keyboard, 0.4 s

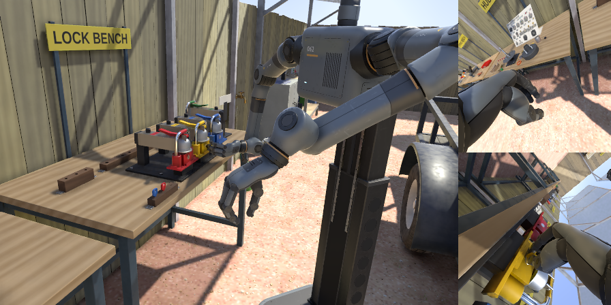R -70 499 1511, -95 -12 29, -30 6 -95, 0, tips 17 39 123, 24 55 124, 6 54 125, -13 47 121. L 39 366 659, 0 100 0, 97 0 26, 24, tips 17 -27 124, 25 -67 125, 6 -67 125, -14 -67 121. Base. Camera 1437, 1 33 95, 100 -3 0

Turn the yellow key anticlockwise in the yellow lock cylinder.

R> d8 s2 i24 l10 B 0 0 0.1
